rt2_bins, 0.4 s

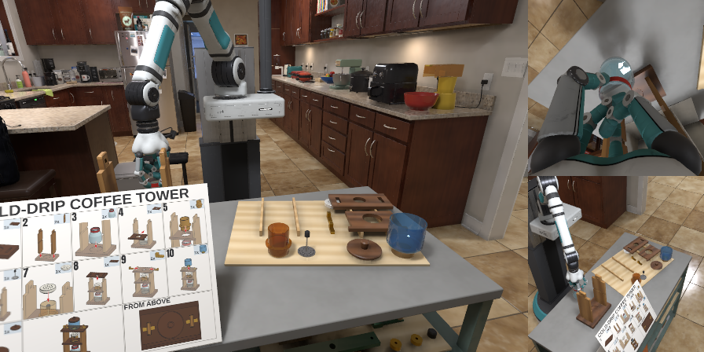R 477 -281 156, 1 0 -100, 100 -2 1, 46, tips 0 -29 146, -19 7 93, 18 25 147, -19 26 148, 10 3 128. Base. Camera 1380 -133 502, -91 19 -37, 21 98 -2

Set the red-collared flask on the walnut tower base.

0 176 114 116 128 128 128 205 128 128 128 128 128 128 128 128 128 128 128 128 128 128 128 128 128 128
